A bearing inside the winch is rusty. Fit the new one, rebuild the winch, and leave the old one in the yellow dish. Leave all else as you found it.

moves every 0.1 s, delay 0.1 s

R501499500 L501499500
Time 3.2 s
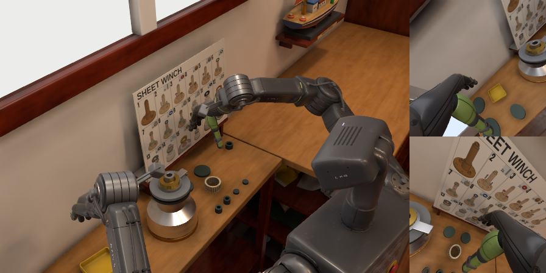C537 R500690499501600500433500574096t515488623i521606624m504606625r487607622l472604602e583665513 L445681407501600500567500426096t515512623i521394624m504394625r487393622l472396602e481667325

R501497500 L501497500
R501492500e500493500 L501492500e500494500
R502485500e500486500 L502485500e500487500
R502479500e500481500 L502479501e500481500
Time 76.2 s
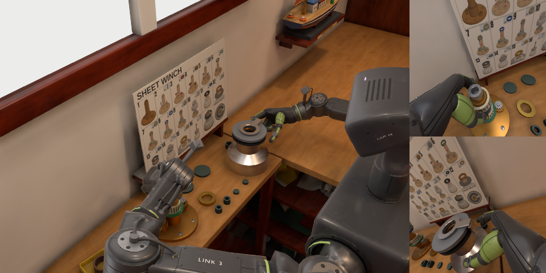C537 R545719543436542436430502571088t515495624i524598626m507599626r490541566l478539559e648688506 L474712465523593530580500440045t515487624i524427625m506428625r490457556l478458551e467652362

L500510498502500499500
L500515498
L500514499
L500510499
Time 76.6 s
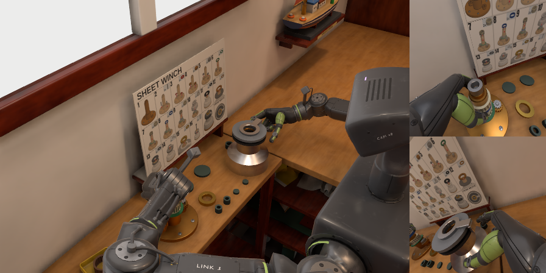C537 R545719543436542436430502571088t515495624i524598626m507599626r490541566l478539559e648688506 L474716465525591534580500440045t515487624i524427625m506428625r490457556l478458551e466656360

L501505498
hold
hold
L500499499
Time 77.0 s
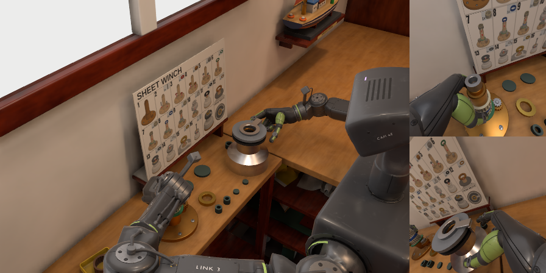C537 R545719543436542436430502571088t515495624i524598626m507599626r490541566l478539559e648688506 L474719465525591534580501440045t515487624i524427625m506428625r490457556l478458551e466658360

hold
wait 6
Lt501489499m500505499
L500500498500499500500t500495500i500503500m500503500
L500501498t500501500i500499500m500499500
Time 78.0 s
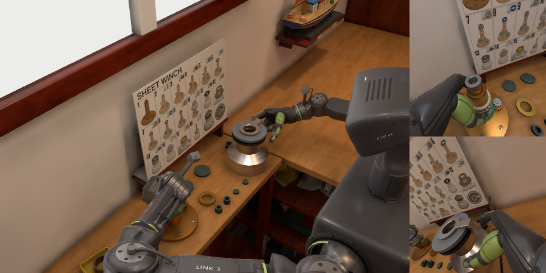C537 R545719543436542436430502571088t515495624i524598626m507599626r490541566l478539559e648688506 L474719465525591534580500440045t515487624i524427625m506428625r490457556l478458551e466657360

L501501498501498500500t500502500i500498500m500498500
L501498499t500504500i500496500m500496500
L500486499t500511500i500486500m500485500r500502502l500501502
L500471499t500519500i500477500m500475500r500501504l500501503
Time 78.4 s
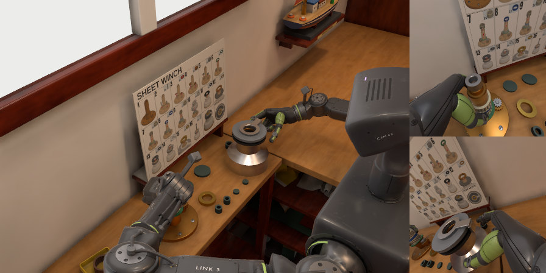C537 R545719543436542436430502571088t515495624i524598626m507599626r490541566l478539559e648688506 L474719465524591535581501442052t515490624i524423626m506424626r490457556l478458551e466658360

L501459498500501500500t500513500m500480500r500503504l501503504
L501453499t500505499m500490499r500501506l501501505e503473496
L501453500500501499500i500498499r500500504e504473498
L503456502r500500504l500500503e504478500
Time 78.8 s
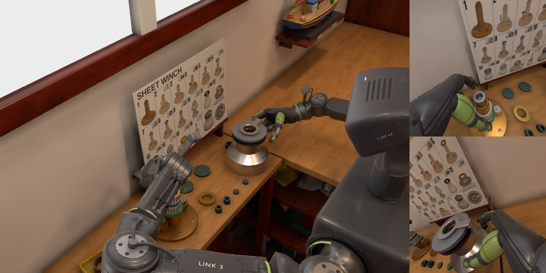C537 R545719543436542435429502571088t515495624i524598626m507599626r490541566l478539559e648688506 L474701465524591535581501441088t515505624i524401626m506402625r490460562l479461556e467649359

L507466507501501499500e504484505
L514476513503502498500r500500502l500500502e504489512
L522487522504502496500
R500498499 L528494531505501495500r500500501
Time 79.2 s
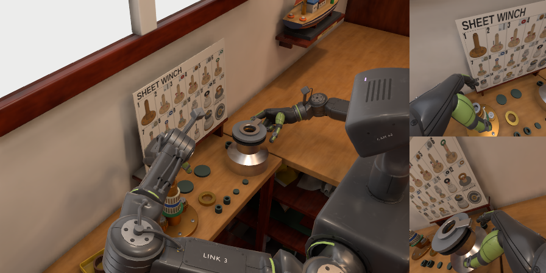C537 R545719543436542435429502571088t515495624i524598626m507599626r490541566l478539559e648688506 L479688470528589536580500440088t515505624i524401625m506402625r490460565l478461559e469642361

L533498536506501495500
L535499537507501495500e507505536
L536499537507501495500e509505536
L535499536507501494500e511507536
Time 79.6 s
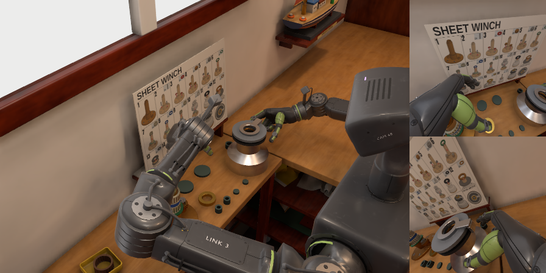C537 R545719543436542436430502571088t515495624i524598626m507599626r490541566l478539559e648688506 L494687487535583543579499438088t515505624i524401625m506402625r490460566l478461560e471643375

L535498536507501494500
L534499536507501495500
L535498537507502495500e518510537
L534500537506502494500
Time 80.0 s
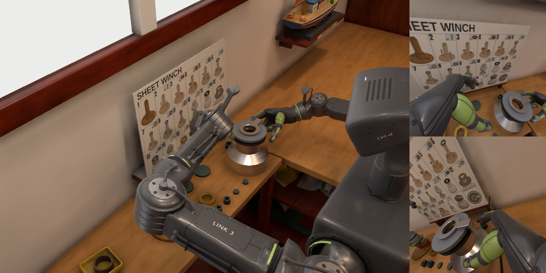C537 R545719543436542436430502571088t515495624i524598626m507599626r490541566l478539559e648688506 L510687504543575550577498436088t515505624i524401625m506402625r490460566l478461560e477647391

L532504534507501494500
L528510529508501494500
L520520520508501494500
Re499502500 L512529512508501493500e507545509
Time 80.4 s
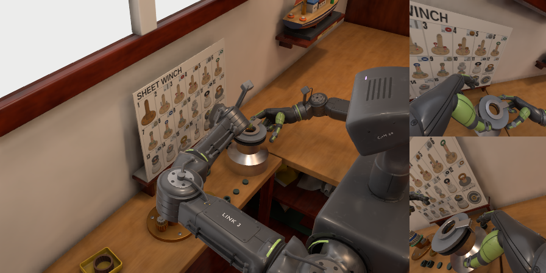C537 R545719543436542436430502571088t515495624i524598626m507599626r490541566l478539559e648688506 L524690519551565556575498434088t515505624i524401625m506402625r490460566l478461560e485655404

L505537505508501493500
L501543501508501493500
L499544498508502493500
L499543497508502494500
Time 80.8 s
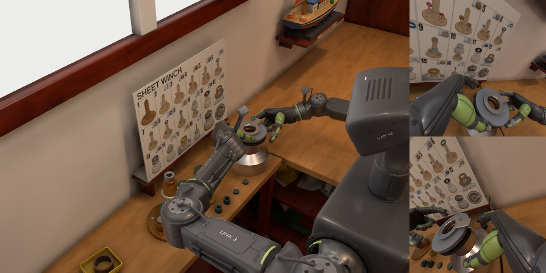C537 R545719543436542436429502571088t515495624i524598626m507599626r490541566l478539559e648688506 L527707522559553561573497432088t515505624i524401625m506402625r490460566l478461560e487675405

L499536498507501495500
L500526498505500496500e510528495
L500513498
L500504499501500499500
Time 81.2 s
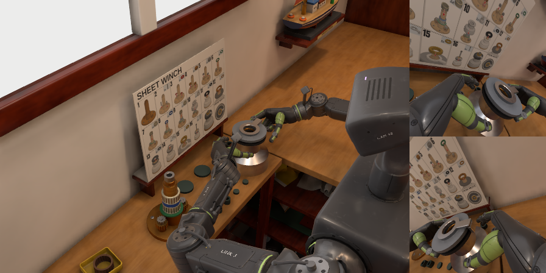C537 R545719543436542436430502571088t515495624i524598626m507599626r490541566l478539559e648688506 L527721521563543564572498431088t515505624i524401625m506402625r490460566l478461560e490693401

L500499499
hold
hold
hold
R494500492t500506501i500496500m500496500 L506500505t500493500i500507500m500505500
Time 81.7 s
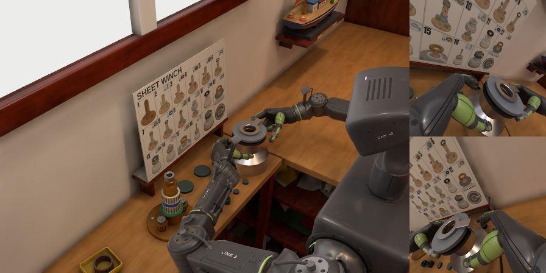C537 R545719543436542436430502571088t515495624i524598626m507599626r490541566l478539559e648688506 L527721522564542565572498431088t515505624i524401625m506402625r490460566l478461560e491694401

R487501486t500506501 L512502511
R485502484t500505500i500496500m500496500 L515502514t500494500i500507500m500505500
R486501486500501500500i500496500m500496500 L514502513t500494500i500507500m500505500
R492500491500500500500t500502500i500496500m500496500 L509500507t500494500i500507500m500505500
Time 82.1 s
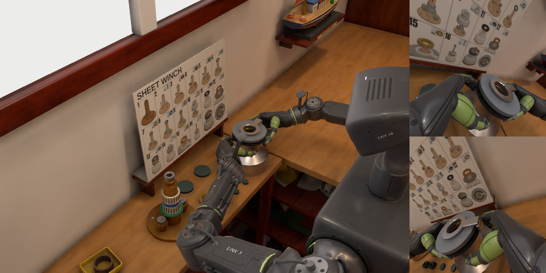C537 R540720538436542435430502571078t515501625i523594626m507594626r490541566l478539559e647690506 L532722527564542565572498430075t515498624i524409625m506407625r490460566l478461560e495695405

R498499496t500504500i500496500m500496500 Lt500494500i500502500m500505500
Ri500496500m500496500 L502498499500499500500t500499500m500505500
R500499498500499500500t500499500i500496500m500495500 Lm500505500
R500499499i500501500m500495500 Lt501498500i500503500m500501500
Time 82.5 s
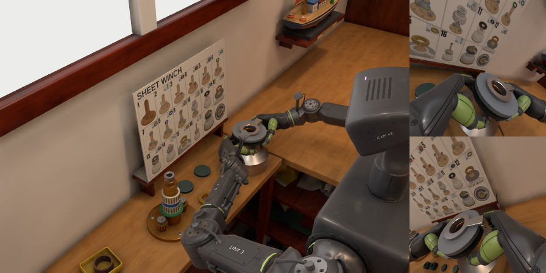C537 R538720536437542435429502571071t515503625i523589626m507589626r490541566l478539559e646690506 L533722528563542565573498431068t514495624i524411625m506412625r490460566l478461560e498696407

Rm500495500 L501499498500500500500t501486500i499508501m500504500r500500499l501500499
Rm500495500 Lt502475498i499513500m500510499r500500497l501500497
Rt500504500i500498500m500498499 Lt503468496i499517500m500514498
R500498497t501516500i500492500m500493498r500500498l501500498 L502499500i499517499r500500497l501500497
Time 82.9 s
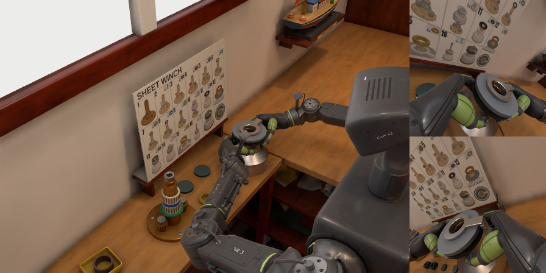C537 R538720537437542435429502570071t515501625i523590626m507585626r490541566l478539559e646691506 L533722528563542565573497432065t514492624i524412625m506413625r490460564l479460558e498696407

R499498496500501500500t501527499i499487500m499487497r500500497 L503499502500501500500t503469495i499518499m500515497r500500497
R498498496t502529498i499486500m499485497l501500497 L504498503m500514498l500500498
R497497495t503530497i499485499m500483497r500500497 L505497503m500513498r500500497l500500498
R497492495r500500497l500500498 L506491503501501500500
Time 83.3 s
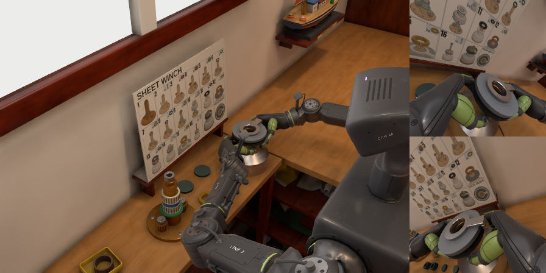C537 R538720536436542436430502571067t513505625i523588626m505585625r490541563l479540557e646690506 L533722528563543565573497431064t514493624i524413625m506415625r490460561l479460555e498695407

R497484495500500500500l500500498 L506484502r500499497l500499498
R497478495r500500497l500500498 L506478502
R497476494t508529497l500501498 L506476500t508468495l500499498e497484506
R498482493 L506482499r499499498e498486506
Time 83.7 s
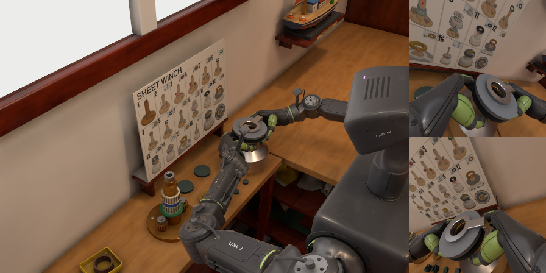C537 R538716537436543436431503572066t510505624i522587625m505585625r490540560l479540554e647687506 L533718529563543565573497432064t510493624i523413625m506415625r490459558l479459553e497693408

Rt510530497r500501498l500501498 Le502493505
L506493500
Lt509468495r500498499l500499499
R498492494t510530497r500501498l500501499 L506491501
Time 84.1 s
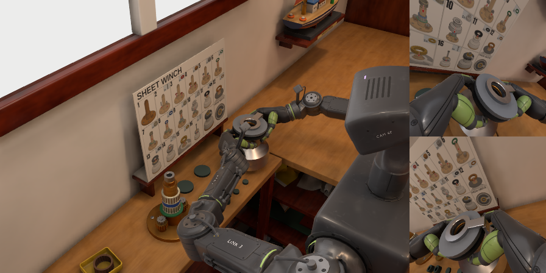C537 R538714537436543436430503572066t511505624i522587625m505585625r490541557l478541552e648685507 L533716529562543565573497432064t511493624i523413625m506415625r490458556l478459551e496691408

R498482494 L506481500
R497469494 L506468500
R497455494 L505455500
R497447493t511530497m500484497r499501500e502476505 L506446499e493463509
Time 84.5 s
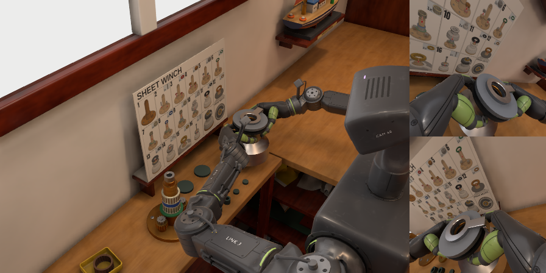C537 R538707537436543436430503572066t511505624i522587625m505585625r490542556l478542551e649682507 L532709529562543565573497432064t511493624i523413625m505415625r490457556l478458551e494688408

R497442493499500501500 L506441499501502499500t510468495i499517499m500513498
R496442493 L506441498
R494443491 L504442496
R491446488 L501445493e496462501
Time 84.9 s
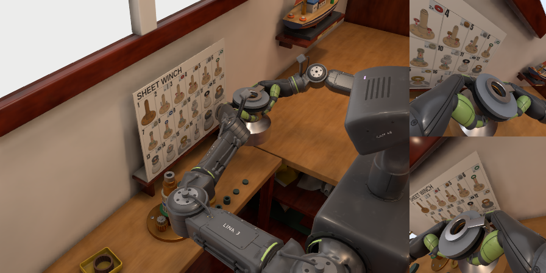C537 R537685536436543436430504572066t512504624i522587625m505584625r490543556l478542551e650672509 L532687528563543564573496432064t512492624i523413625m505415625r490457555l478458551e490672409

R486453482499500501500 L496452487
R480462476 L491461480
R473472469 L484471473
R468479463t512531497 L479478467e480487472
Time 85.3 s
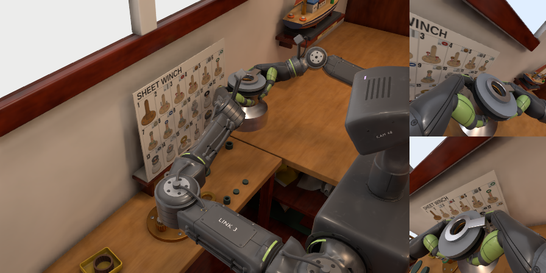C537 R531669529437543435430504571066t512504624i522586625m505584625r490543556l478542551e646672511 L526671522563544565573496432064t512492624i523412625m505414625r490457556l478458551e484660404

R464485458 L475484462
R462489455 L473488459
R462491454 L473490459
R462491455500501501500 L473490459e485493460
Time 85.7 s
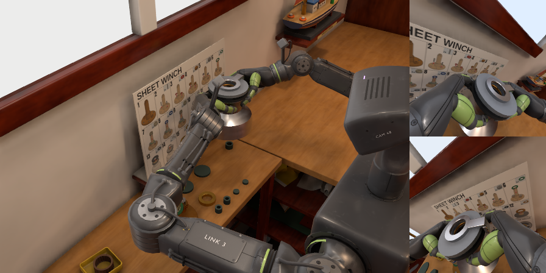C537 R517666513437543435429504571066t513503624i522586625m505583625r490543556l478542551e635676515 L511668505563544565573496432064t513491624i522412625m505414625r490457555l478458551e474657388

R462491455e457508507 L473490459e487491457
R462492455 L473491459501502500500
R461491455i500488500m500487498 L473490459t510470496i500520499m501515498
R461492455 L473491459
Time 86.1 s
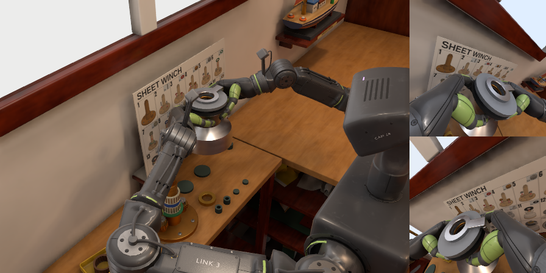C537 R501665495438543435429504571066t513502624i522585625m505582625r490543556l478542551e618680518 L495667488563544564573496432064t513491624i522411625m505413625r490457555l478458551e467655367

R461491455 L473490459e498501458
R462492455 L475491460e500504461
R466492459 L478491464e502505466
R471494465 L483493469t503471495i500519499
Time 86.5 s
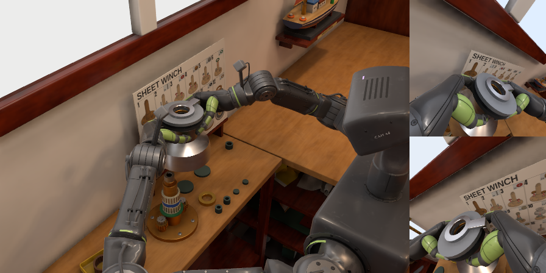C537 R485664478438543434429504570066t513502624i522585626m504582625r490543556l478542551e597682516 L479666470563544564573496432064t513490624i523410625m505413625r490457555l478458551e466656348

R478500474 L490499479
R485505483500502502500 L497503488
R492517490 L503516495
R496526495 L507525500
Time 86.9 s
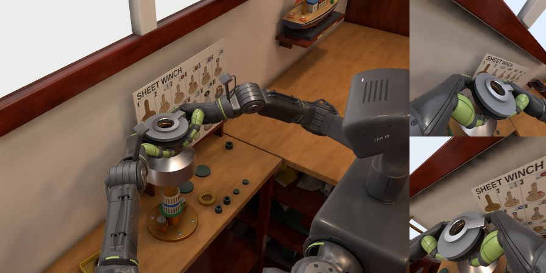C537 R478667468437543435430504571066t513502624i522585626m504581625r490543556l478542551e585685512 L472669461563543565573495432064t510489624i522410625m504412625r490457555l478458551e467660338

R498533497e507519495 L509532502
R499535498 L510533502
R499532498 L510532502
R499529497 L509529502
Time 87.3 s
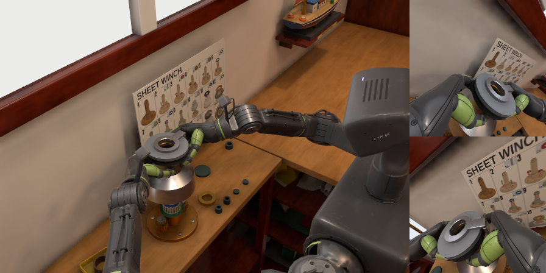C537 R477683468437543435430504571066t513502624i522585626m505581625r490543556l478542551e589693510 L472686461563543564573495432064t510489624i522410625m504412625r490457556l478458551e468667337

R498523498 L509522503
R498516498 L509515503
R499506498 L509505503
hold
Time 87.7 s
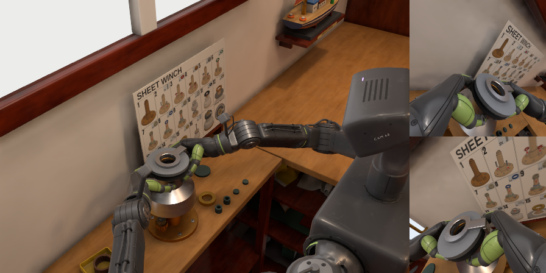C537 R477695468437543435430504571066t513502624i522585626m505581625r490543556l478542551e593700508 L472697461563543564573495432064t510489624i522410625m504412625r490457555l478458551e468673337

hold
L508493502
hold
Rt513533497i499490499m501489498 L508494503
R498497498500500500500 L508498503503502499500
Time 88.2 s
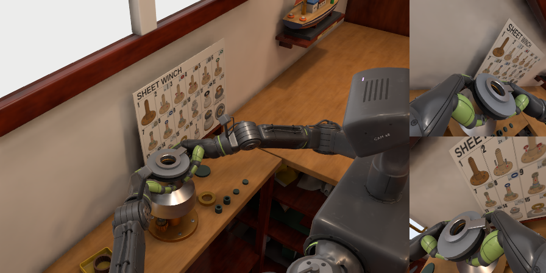C537 R477695468437543436430504571066t513502624i522585626m505581625r490543556l478542551e593700508 L472697461563543564573495432064t510489624i522410625m504412625r490457556l478458551e468673337

R499501499501500499500 L509502504504501498500
R499504499501500499500 L509506504e500506505
R499506498 L509506503503502500500
R498507497 L508507502
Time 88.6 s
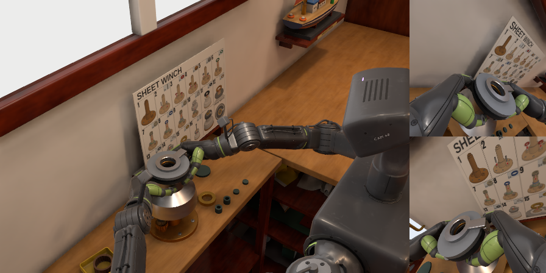C537 R478698469438545436430504571066t513502624i521585625m505582625r490543556l478542551e593700508 L472700461564541565573495432064t510489624i522410625m504412625r490457555l478458551e469675337

R498508497 L508508503
R498511498 L508510503
R498513498e500505497 L508512503
R499511497 L508511503
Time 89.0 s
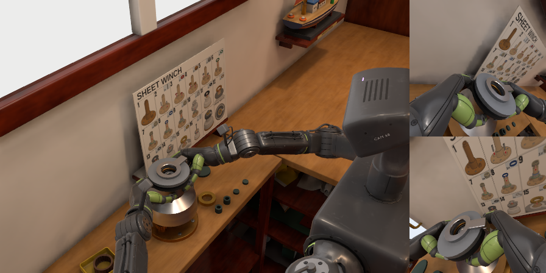C537 R478704469438546436430503571066t514502624i521585625m505582625r490543556l478542551e595704506 L472707461564540565573495431064t511489624i522410625m504412625r490457556l478458551e469680337

R499509497 L508509503
R498508497 L508507502
R498507497 L508507502
R498505498 L508505503
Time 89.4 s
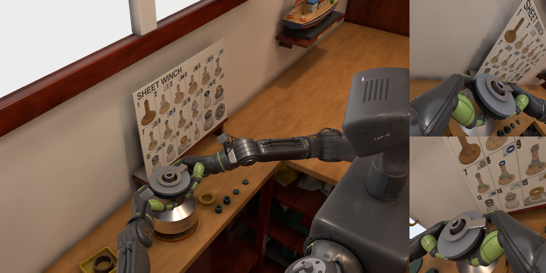C537 R478711469438545436430504571067t514502624i521585625m505582625r490543556l478542551e596706505 L472714461564540565573495431064t511489624i522410625m504412625r490457556l478458551e471685338

R498504498 L507503503
R500503499 L505502501
R502502501t511533497 L504502499
R502500502 L504500499
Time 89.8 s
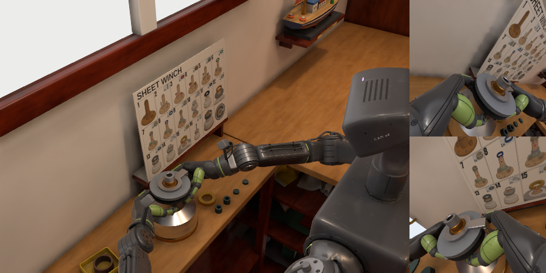C537 R478715469438545436430503571066t515502624i522585625m505582625r490543556l478542551e598708504 L472718461564540565572496431063t511489624i523410625m504412625r490457555l478458551e472688338

Rt508533497i500489500 L504499499
hold
Rt506533497
R501499500500500500500 L501499500500500500500
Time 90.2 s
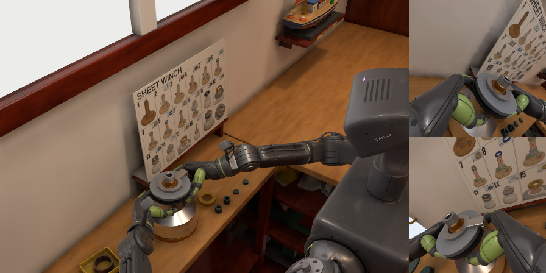C537 R478716469437545436430503571065t517503624i522585626m506582625r490543556l478542551e598708504 L472718461564540566572497431063t513489624i523410625m505412625r490457555l478458551e472690338

hold
Rt505531497m499487497
hold
R501499500500500500500 L501499500500500500500
Rt503531497i500488499
hold
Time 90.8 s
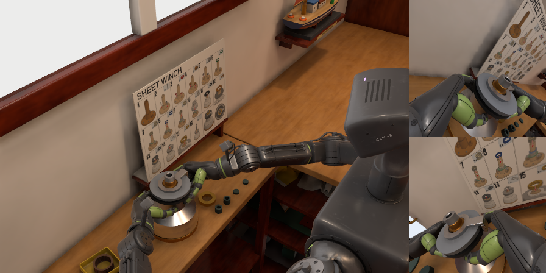C537 R479716469437545436429501571065t517504625i523586626m505582625r490543556l478542551e599708504 L472718461564540566573497431062t513489624i524411625m506414625r490457555l478458551e472690338

Lt502472495m500514498
Rt502529497i500489499m500488497 Lt501473496i499518499
R500499500499500499500t501514500i500495500m500494499 L503498500t501487499i499508500m500506499
R498498501t500499500i500501500m500500501 L504498500t500501500i500499500m500499500
R498498501499499499500t500498500i500502500m500502500 L505498500500500500500t500502500i500498500m500498500
Rt501497500i500505500m500505500 L505498500500499500500t501504500i500496500m500496500
R500498500499499500500t501494500i500509500m500515499r500499502l500499502 Lt501515499i500490500m500490500r500502502l500501502
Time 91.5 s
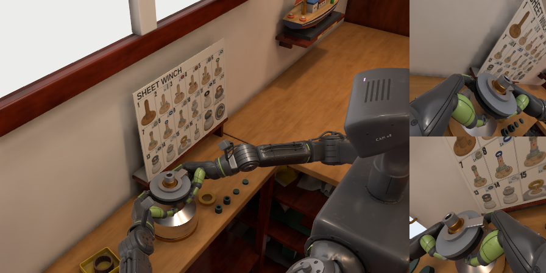C537 R478716469438545435429503570070t516500624i523586625m505583626r490543556l478542551e598708504 L472718461564540566573496432066t513490624i524408625m505411625r490457556l478458551e472689338

R501498500500498500500t500494500i500508500m500512500r501497504l501498503 L503498500500499500500t502515500i500490500m501486500r500501504l500501503
R507498506500499500500t499497500r500498506l501498506 L498498497t501510500m501488500r500502507l501502506
R515497514500501500500t499502500i501502500m501502500r500499503l500500504 L492498492500501501500i500502500m501499500l500501504
R519497518501502499500r500500502l500500503 L488498489500502502500t501499500i500505500m500504500r500500504l500500502
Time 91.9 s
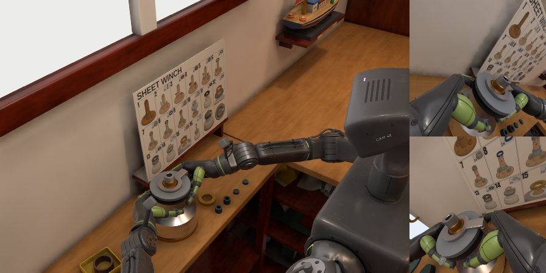C537 R479716470439545434428503569087t516494624i523595626m506596626r490540560l479540555e599706506 L472718460563540567574496433094t514506624i524397625m506397625r490459560l478460554e472688337

R519497517502502499500t499503500r500500502l500500502 L486497488r500500502l500500502
R515497513504500497500t499501500r500499503 L486497488499501501500m500502500r500500502
R511498508508497495500r500500502 L488498490499501501500r500500502
R508499505512495493500r500500502l501500501 L492498493500501501500r500500502l501500501
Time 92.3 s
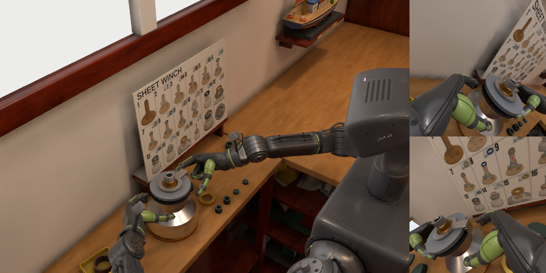C537 R486715477439548437429503570084t515497624i524596626m506597625r490540564l478540558e607702509 L466717456563541565573497431088t515504624i524402625m506401625r490459564l478460558e474691334

R508499504514494491500e495477511 Lr500501501
R509498505515493491500 Ll501500501
R509498505515493491500r500500501l500499501 Ll500501501
R509499504515494490500
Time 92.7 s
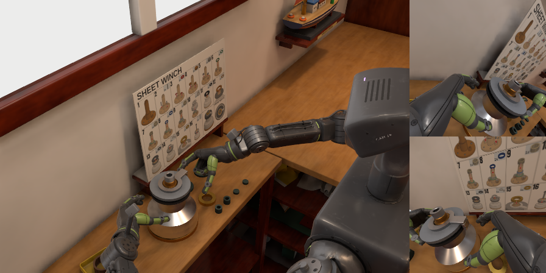C537 R490716480451567444423498564084t515497624i524596626m506597625r490540565l479540559e606693514 L464717454564542565572498431088t515504624i524402625m506401625r490460566l479460559e474691333

R509500504515494490500
R508499504515493491500
R508499504515493491500
R509500503515494490500 L501499500
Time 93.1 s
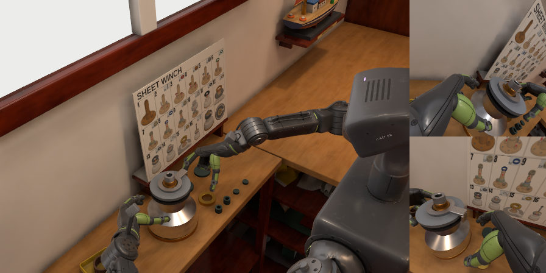C537 R494717483467585458417496556084t515497624i524596626m506597625r490540566l478539560e602687516 L464717454564542565572498431088t515504624i524402625m506401625r490460566l478461559e474691333

R509500503515494490500
R507503502515494491500
R505508502514494491500e487491500
R504515500513494491500
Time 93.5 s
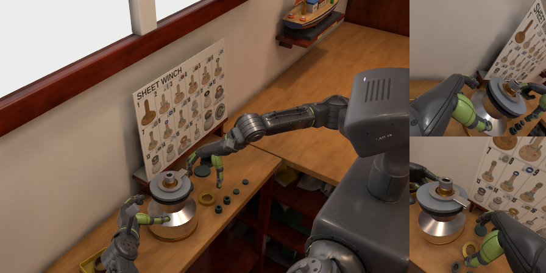C537 R498719485484596477412496547084t515497624i524596626m506597625r490540566l478539560e598682516 L464717454564542565572498431088t515504624i524402625m506401625r490460566l478461559e474691333

R502521499513494492500
R500523498511495493500
R500519498509497495500
R501511499506498497500
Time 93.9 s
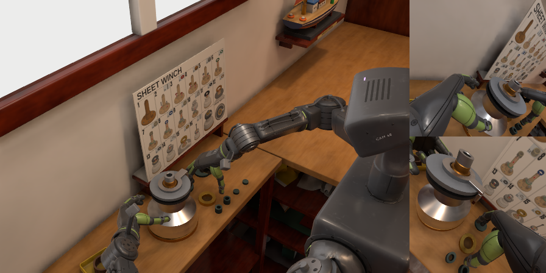C537 R499728486497600495408499539084t515497624i524596626m506597625r490540566l478539560e591682515 L464717454564542565572498431088t515504624i524402625m506401625r490460566l478461559e474691333

hold
R501500500
hold
hold
hold
